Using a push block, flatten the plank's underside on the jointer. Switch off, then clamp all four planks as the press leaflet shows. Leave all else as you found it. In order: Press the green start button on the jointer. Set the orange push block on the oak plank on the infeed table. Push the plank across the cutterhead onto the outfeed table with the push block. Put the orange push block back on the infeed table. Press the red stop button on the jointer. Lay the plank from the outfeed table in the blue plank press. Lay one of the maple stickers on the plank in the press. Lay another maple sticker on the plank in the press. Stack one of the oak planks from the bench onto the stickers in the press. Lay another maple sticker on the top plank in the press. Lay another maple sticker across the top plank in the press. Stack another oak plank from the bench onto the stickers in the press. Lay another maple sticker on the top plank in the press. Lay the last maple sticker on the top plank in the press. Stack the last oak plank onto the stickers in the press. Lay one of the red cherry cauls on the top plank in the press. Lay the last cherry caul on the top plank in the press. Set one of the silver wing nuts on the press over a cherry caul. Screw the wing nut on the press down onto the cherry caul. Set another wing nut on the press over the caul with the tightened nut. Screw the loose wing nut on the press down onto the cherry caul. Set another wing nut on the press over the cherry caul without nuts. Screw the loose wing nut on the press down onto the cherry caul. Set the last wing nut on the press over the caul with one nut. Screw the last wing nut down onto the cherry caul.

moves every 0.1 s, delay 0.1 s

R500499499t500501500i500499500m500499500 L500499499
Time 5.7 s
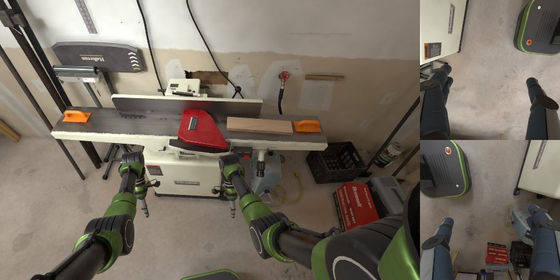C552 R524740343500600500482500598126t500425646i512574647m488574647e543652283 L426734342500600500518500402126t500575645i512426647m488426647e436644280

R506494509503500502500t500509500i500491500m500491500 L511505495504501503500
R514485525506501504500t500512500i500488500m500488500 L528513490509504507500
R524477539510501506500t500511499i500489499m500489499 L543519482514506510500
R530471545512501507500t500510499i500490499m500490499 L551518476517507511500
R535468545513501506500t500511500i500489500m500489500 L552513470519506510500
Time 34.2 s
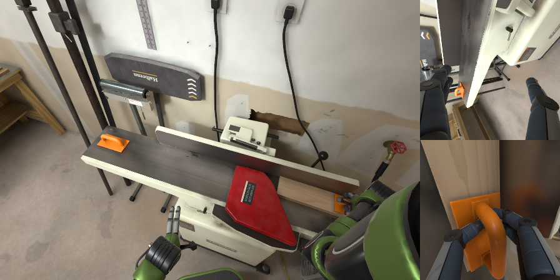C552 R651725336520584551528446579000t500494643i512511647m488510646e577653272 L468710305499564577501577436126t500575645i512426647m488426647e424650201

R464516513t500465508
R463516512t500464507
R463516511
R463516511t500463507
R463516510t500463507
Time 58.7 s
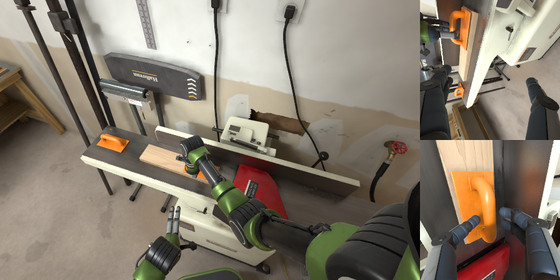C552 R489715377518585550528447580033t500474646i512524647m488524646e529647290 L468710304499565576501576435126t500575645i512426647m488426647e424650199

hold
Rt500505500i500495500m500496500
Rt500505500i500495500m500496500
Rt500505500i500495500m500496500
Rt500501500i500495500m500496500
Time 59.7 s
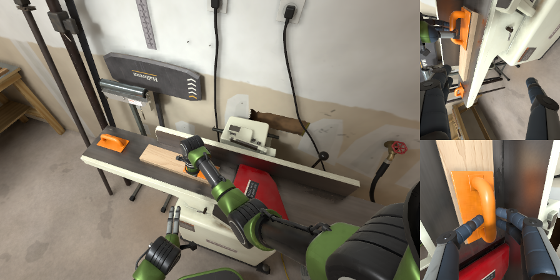C552 R489715377518585550528447580018t500483645i512517647m488517646e529647290 L468710304499565576501576435126t500575645i512426647m488426647e424650199

Rt500532481
Rt500531482m500475488
hold
hold
hold
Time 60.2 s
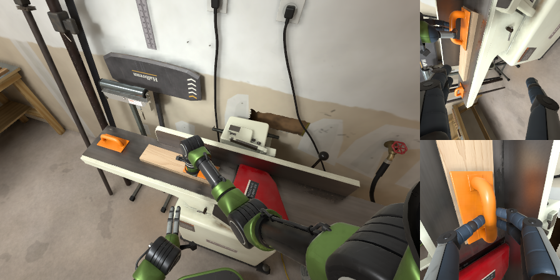C552 R489715377518585550528447580016t500484644i512517646m488517646e529647290 L468710304499565576501576436126t500575645i512426647m488426647e424650200

hold
hold
hold
hold
R501500500
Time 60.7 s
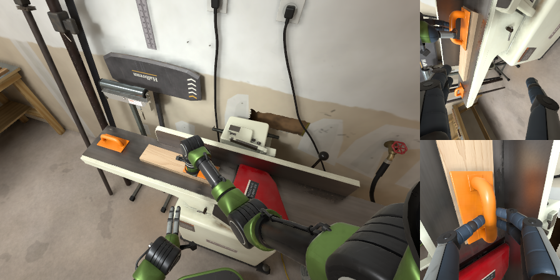C552 R489715377518585550528447580016t500484644i512517646m488517646e529647290 L468710304499565576501576435126t500575645i512426647m488426647e424650200

hold
hold
hold
hold
R501481500 L501498486
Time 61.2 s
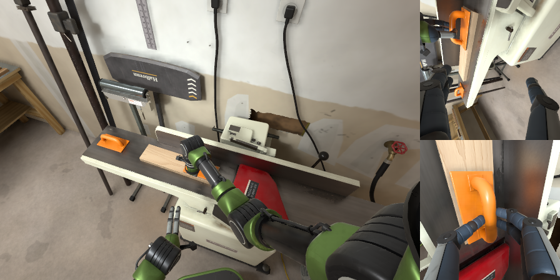C552 R489715377518585550528447580016t500484644i512517646m488517646e529647290 L468710304499565576501576436126t500575645i512426647m488426647e424650200

R502462499501500501500t500530483m500474487 L500497475500501500500
R506448493504501501500 L500497475
R511448482507501501500
R520461469508500499500
R527475459508500497500
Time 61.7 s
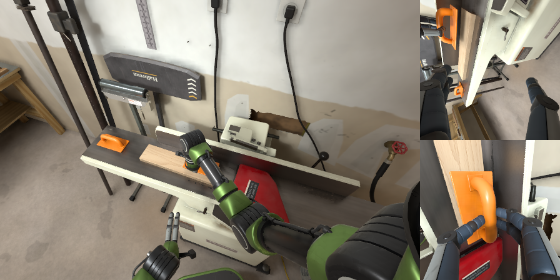C552 R491699373517582555529443577016t500484644i512517646m488517646e533651283 L468709297499565576501576436126t500575645i512426647m488426647e419647197

R534488452507500496500
R535495452506500495500 L501500499
R526498464
R515499479
hold
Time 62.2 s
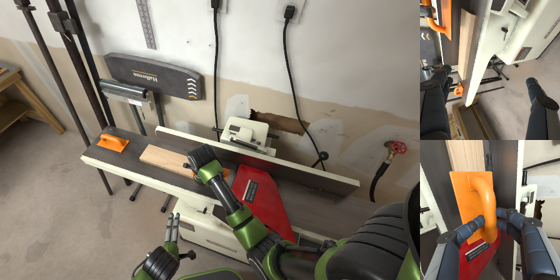C552 R502696358521577561525436572016t500484644i512517646m488517646e543656267 L467709298499565576501576435126t500575645i512426647m488426647e418647197

hold
hold
hold
hold
hold
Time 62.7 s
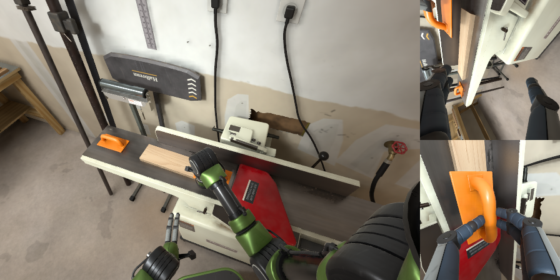C552 R503696357521577561525436572016t500484644i512517646m488517646e543657266 L468709297499565576501576435126t500575645i512426647m488426647e418647197

L501499499
L502499499
hold
hold
hold
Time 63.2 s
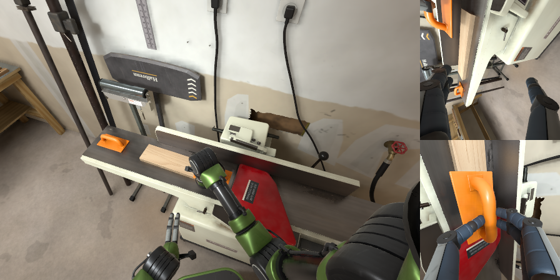C552 R503696357521577561525436572016t500484644i512517646m488517646e543657266 L468709297499565576501576435126t500575645i512426647m488426647e418647197

Rt500529484
hold
B499497497
B496489488
B492478477
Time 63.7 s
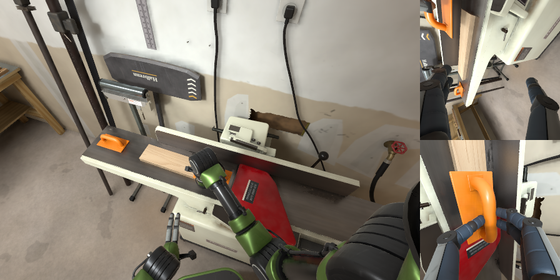C552 R503696357521577561525436572016t500484644i512517646m488517646e545657266 L468709297499565576501576435126t500575645i512426647m488426647e420647197

B487467466
B483458456
B480450447
B477445441
B475441437
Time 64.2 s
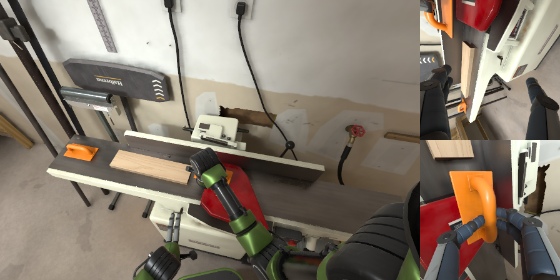C552 R503696357521577560525436572016t500484644i512517646m488517646e548657264 L469709297499565576500576435126t500575645i512426647m488426647e421647198

B474440435
Ri500472486m500473486 B474440435
B475442437
B477446441
B480452448
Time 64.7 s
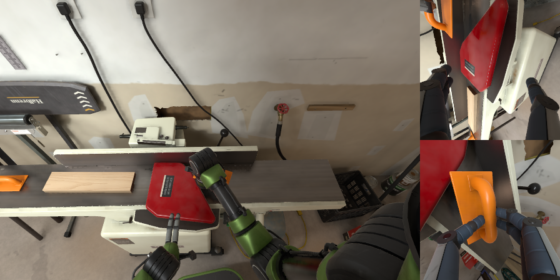C552 R502696357521577561525436572016t500484644i512517646m488517646e546657264 L468709297499565576500576435126t500575645i512426647m488426647e420647198

B484459456
B488468466
B492479477
B496490489
hold
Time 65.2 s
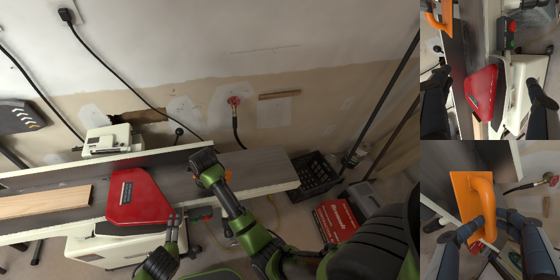C552 R501696357521577561526436572016t500484644i512517646m488516646e541657266 L467709297499565576500576435126t500575645i512426647m488426647e416647197

L497500499
hold
hold
hold
hold
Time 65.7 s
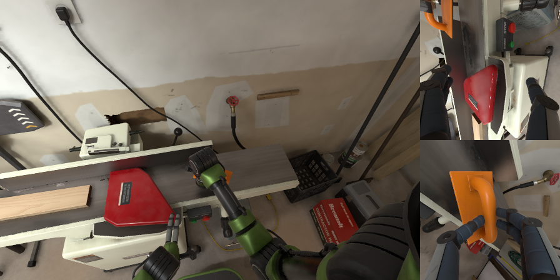C552 R503696357521577561525436572016t500484644i512517646m488516646e544657266 L468709297499565576501576435126t500575645i512426647m488426647e419647197

hold
hold
hold
hold
hold
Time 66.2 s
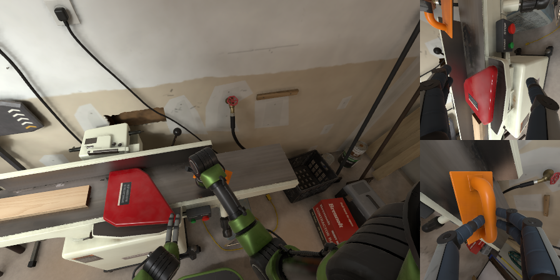C552 R503696357521577561525436572016t500484644i512517646m488516646e543657266 L468709297499565576501576435126t500575645i512426647m488426647e418647197

hold
hold
R504499500500499500500t500529485 L502502501
R520502508499496500500 L510515510501501500500
R540505516498493500500 L519530521502501500500
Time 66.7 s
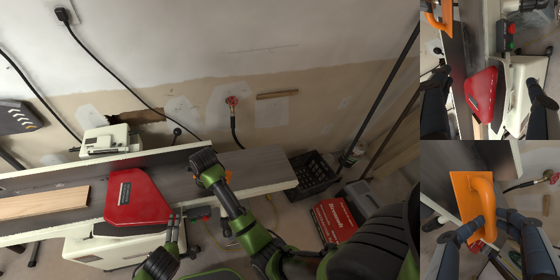C552 R503696358521577561525436573016t500484644i512517646m488516646e543657266 L468709298499565576501576435126t500575645i512426647m488426647e419648198

R556508523497490500500 L527541530503502501500
R565509526497488500500 L532545534503502501500
R567510527497488500500 L536545535503502500500
R567510526497488500500 L538544535503502500500
R566509526497488500500 L539542535503503500500
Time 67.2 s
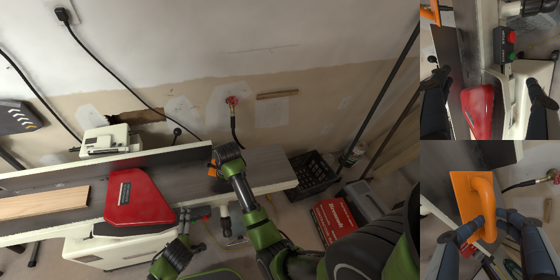C552 R527700368511580559513440579016t500484645i512517646m488516646e548657267 L480727311501561579499579439126t500575645i512426647m488426647e428655213

R566509526497487500500 L541540535503504500500
R566509527497487500500 L543538534503504499500
R566509527497487500500 L543534535503504499500
R566509527497488500500 L530524537
R566509527497488500500 L514512539
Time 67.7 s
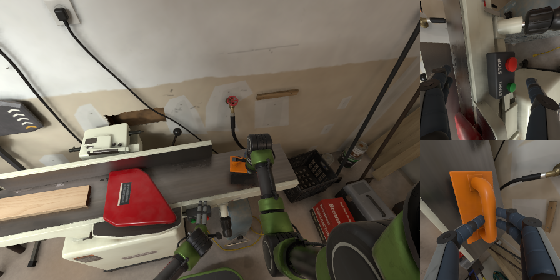C552 R553704379500582557499443582016t500484645i512517646m488516646e552655276 L496742325505557582496582443126t500575645i512426647m488426647e443658231

R566508527497488500500 L501504533
R564509526497488500500 L496500524
R558515523498489499500 L496500516
R549523519498491499500 L496499513
R533530512499494499500
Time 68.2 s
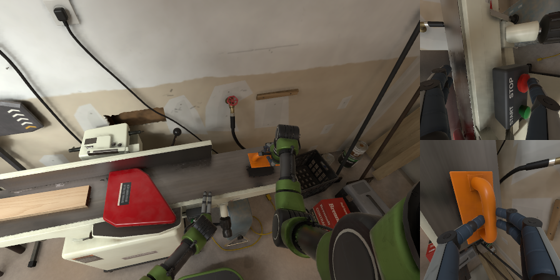C552 R575709389491584553487446583016t500484645i512517646m488516646e560649290 L497743335505558581496581442126t500578644i512426647m488426647e448658238

R517533507 L497500507t500495503
R505530502m500472485 Lt500493504
R500523500 Lt500491504
R499514499 Lt500489505
Lt500488505
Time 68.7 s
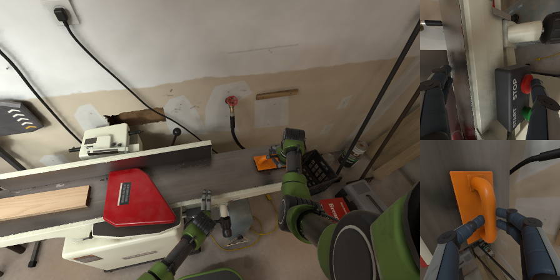C552 R581721391490585552484447583016t500483645i512517646m488516645e563647295 L496743336505560580497580440126t500581643i512426647m488426647e448658239

Lt500487505
Lt500486506
Lt500486506
Lt500485506
Lt500484506
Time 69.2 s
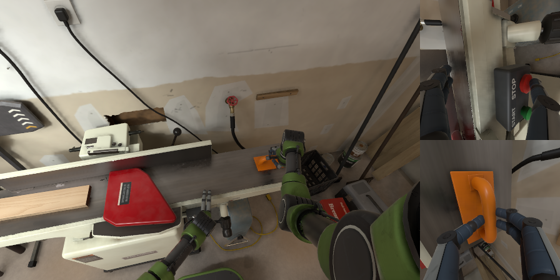C552 R581721392490585552484447583016t500483645i512517646m488516645e563647296 L496743336505560580497580440126t500579644i512426647m488426647e448658240

Lt500484506
Lt500483506
hold
Lt500483506
Lt500482506
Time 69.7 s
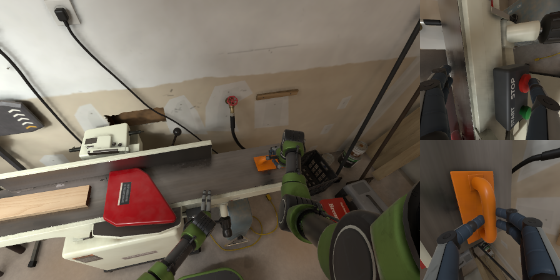C552 R581721392490584552484447583016t500483645i512517646m488516645e563647296 L496743336505561579497580440126t500578644i512426647m488426647e448658240

hold
Lt500482507
Rt500515494i500485495m500485494 L499498502t500493503i500505500m500505500
Rt500500499i500499500m500499500 L502497492t500496502
R499501500t500499500i500501500m500501500 L504498482t500497501i500505500m500505500
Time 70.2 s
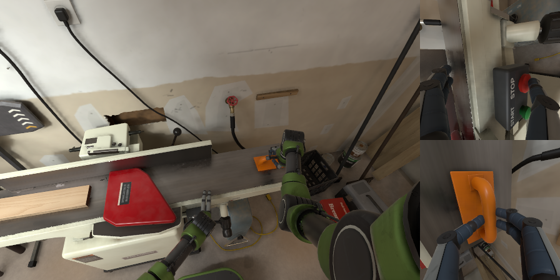C552 R581721392490584552484447583017t500483645i512517646m488516646e563647296 L496743336505560580497580440126t500578644i512429647m488429647e448658239

R499501499t500498500i500503500m500503500 L505498474i500504500m500504500
R499499498t500497500i500504500m500504500 L506486475503501501500t500493503i500502501m500502501
Rt500492500i500508500m500508500 L506464485502502502500t500491503i500504501m500504501
R500496497t500491500i500508500m500508500 L505443494t500491502i500504501m500504501
R500496497 L503430500t500498499i500501499m500501499
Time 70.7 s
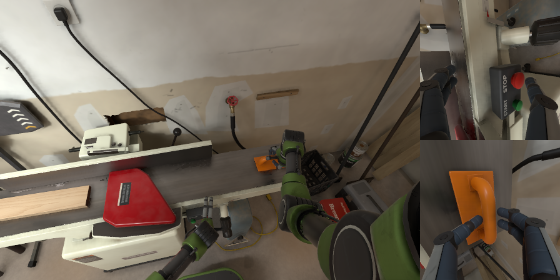C552 R581721391490585552484447583031t500476645i512523646m488523646e563647294 L499737328505557582495582443118t500570647i512435648m488435648e443658231

R500497497t500497501m500503501 L500426500t500500498
R499497498m500502501 L497425498501499500500t500500498
R500493495 L493432498501496498500t500495501i500504501m500504501
R501484490 L488445501500492496500t500482503i500515502m500515502
R502476484 L481461508499487494500t500500499i500499500m500499500
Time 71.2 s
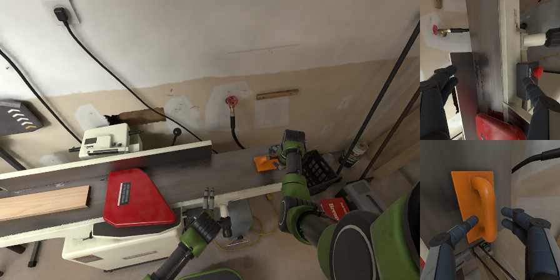C552 R582720390490585552484447583040t500471646i512528646m488528647e563648292 L498709328505557582496582443110t500565647i512438647m488438647e439658227

R503471482 L474476515499482493500t500505498
R503469480 L468486520500478492500
R503469481 L465491522500476492500
R511473476500496499500 L463494521501475492500
R526480469500490496500 L462494520501475492500
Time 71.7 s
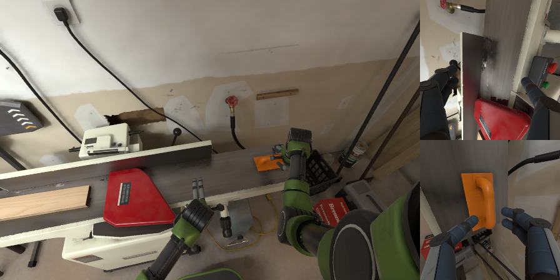C552 R584708382490585552483447583040t500471646i512528646m488528647e562652285 L486700335487559580522580445113t500566646i512435647m488435647e441658229

R539486461500483494500 L460495519501475493500
R546488456500479492500 L460494518501475493500
R545486454500478491500 L460495516500475492500
R541484453499477491500 L459495515501475492500
R536480453499477491500 L458495513501476492500
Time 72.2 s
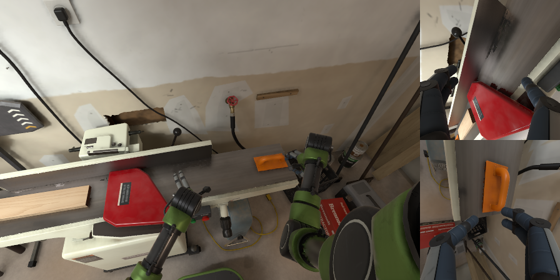C552 R598703368485586549460449576040t500471646i512528646m488528647e563655275 L471699342469560574545577455114t500566646i512435647m488435647e443658232

R531477454500477491500 L457495512501476492500
R528474455500478490500 L458495510501476492500
R525471456500478490500 L458496509501475492500
R524469456499478489500 L458496507502475492500
R523468454498479488500 L457496506502475492500
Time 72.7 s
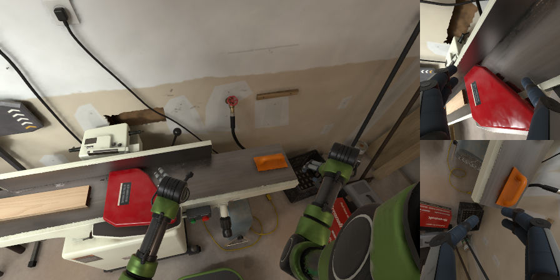C552 R610694351481588544433456560040t500471646i512528646m488528647e562657266 L455697347453564561565572475114t500566646i512435647m488435647e444658235

R522468452497479487500 L457496504502475492500
R521468448495480487500 L457496503501476492500
R520468445493481487500 L458496502501476492500
R519469442492482486500 L458497501502476492500
R519469441490483486500 L459497499502476492500
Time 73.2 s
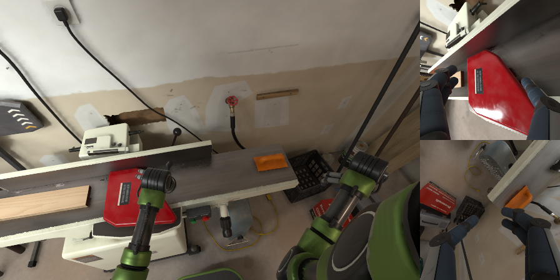C552 R619681331486593534413472540040t500471646i512528646m488528647e558658259 L438696349443569545577564500114t500566646i512435647m488435647e444658239

R517469439489483486500 L459497498502475492500
R513473448490487488500 L459497497502475492500
R508483466493492492500 L459497497503476492500
R503491483496496496500 L460497495503476492500
R501497493 L460497494503476492500
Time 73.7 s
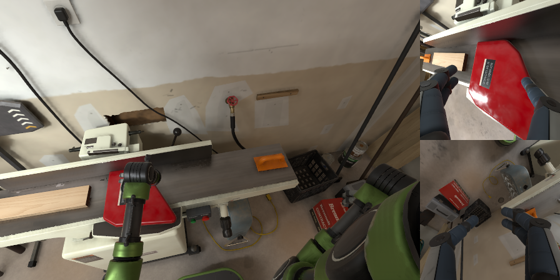C552 R625672312496598521404490525040t500471646i512528646m488528647e554658254 L422695348439575527579554529114t500566646i512435647m488435647e443657243

L461497493503476492500
L462497493503476492500
L462498492503476491500
L462498491503476491500
L462498490504476491500
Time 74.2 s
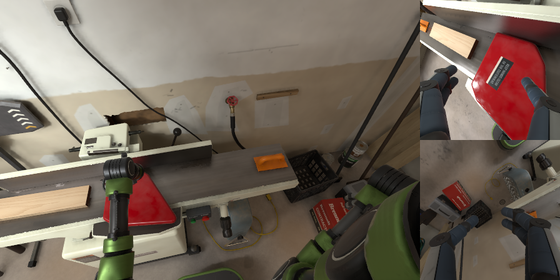C552 R626671310496598520403491524040t500471646i512528646m488528647e554658254 L405695344443582508569542558114t500566646i512435647m488435647e441657246

L463497489504476492500
L464497489504476492500
L465497488504476491500
L465498488504476491500
L465498487505476491500
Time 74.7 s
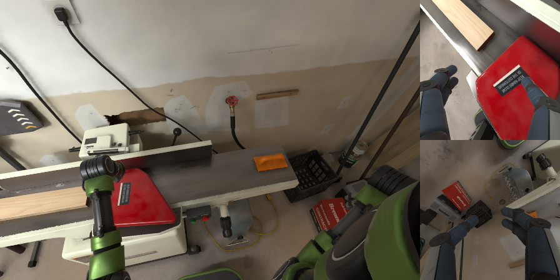C552 R626671310496598520403491524040t500471646i512528646m488528647e554658254 L392694341452588497553532578114t500566646i512435647m488435647e437656249

L466498487505477491500
L466498486505477491500
L467497487505477491500
L467497486506477491500
L467497486506477491500
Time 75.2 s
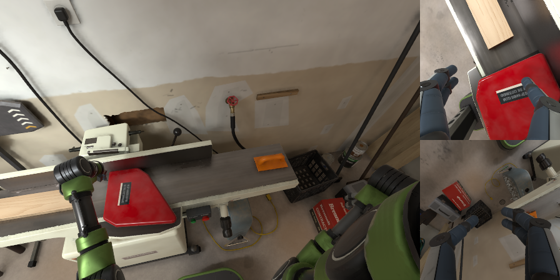C552 R626671310496598520403491524040t500471646i512528646m488528647e555658254 L379694336466593489529521593114t500566646i512435647m488435647e433655251

L468498485506477491500
L468498485506477491500
L468498485507477491500
L468499486507477491500
L469499486507477491500
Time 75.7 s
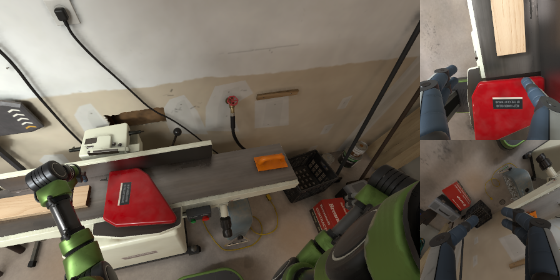C552 R626671310496598520403491524040t500471646i512528646m488528647e555658254 L367693330482598489500511599114t500566646i512435647m488435647e428655252

L469501486508477491500
L470503487509478491500
L475515490508481491500
L481532494507485493500
L489537497505490495500
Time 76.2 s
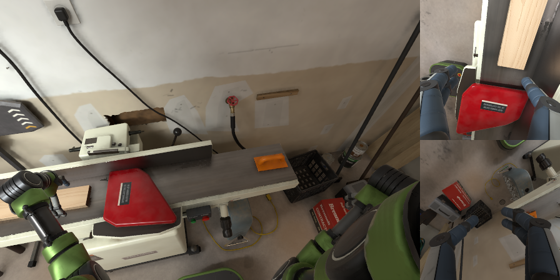C552 R626671310496598520403491524040t500471646i512528646m488528647e555658254 L355697326498600497470502595114t500566646i512435647m488435647e423654252

L494527499
hold
L500504499
hold
hold
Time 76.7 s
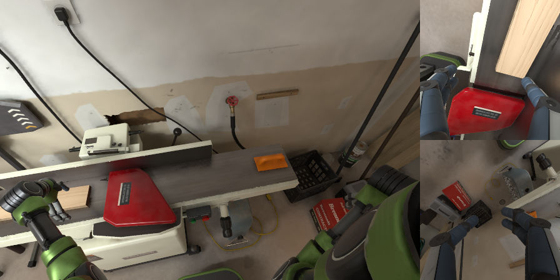C552 R626671310496598520403491524040t500471646i512528646m488528647e555658254 L354704326501600500465500594114t500566646i512435647m488435647e423654251

hold
hold
hold
R499500499 L499499500
hold
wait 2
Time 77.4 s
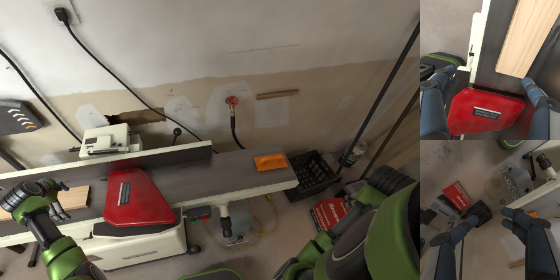C552 R625671310496598520403491524040t500471646i512528646m488528647e555658254 L353704326500600500465500594114t500566646i512435647m488435647e423654251

hold
B500503499
B499512496
L499500499 B499523492
B498535488
B498545484
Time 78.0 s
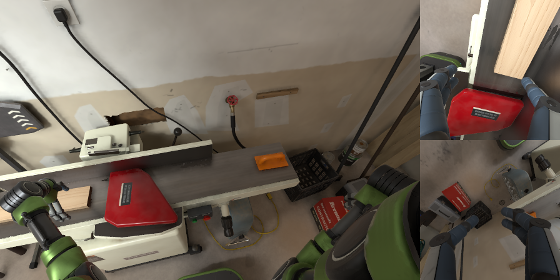C552 R624672310495598520403491524040t500471646i512528646m488528647e550658253 L352704326500600500465500594114t500566646i512435647m488435647e418654251

B497553481
B497558480
B497562479
B498562478
B498560478
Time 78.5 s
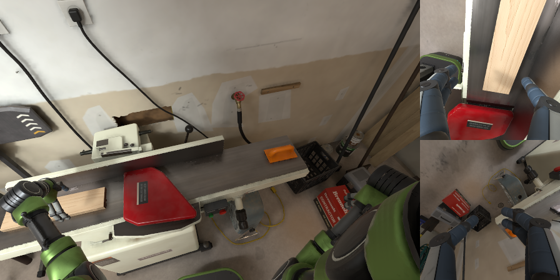C552 R625671311496598520403491524040t500471646i512528646m488528647e552658253 L353704326500600500465500594114t500566646i512435647m488435647e420654252

B498556480
B498549482
B498540485
B498530489
B499519494
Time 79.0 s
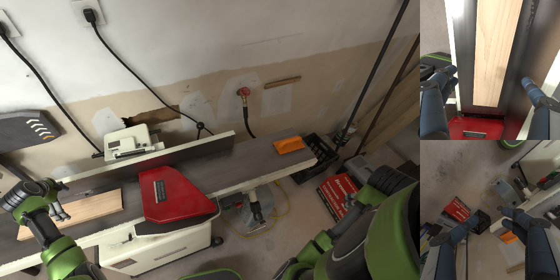C552 R626671311496598520403491524040t500471646i512528646m488528647e557658255 L354705327501600500465500594114t500566646i512435647m488435647e425654252

hold
hold
hold
hold
hold
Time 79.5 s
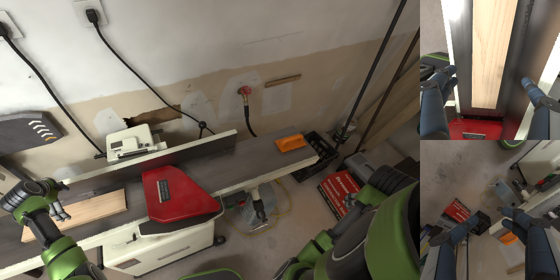C552 R625672310496598520403491524040t500471646i512528646m488528647e554658254 L353704326500600500465500594114t500566646i512435647m488435647e422654251

hold
hold
hold
hold
L501502499
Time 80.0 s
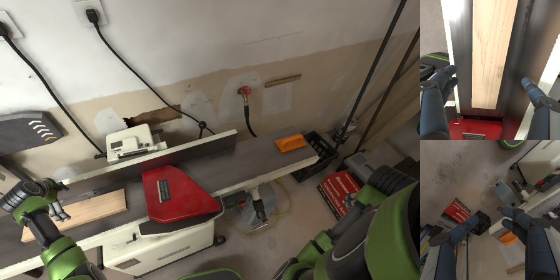C552 R625671310496598520403491524040t500471646i512528646m488528647e555658254 L354705326500600500465500594114t500566646i512435647m488435647e423654252

L498517495
L495536491500501500500
L493549489
L493553489
L495546492
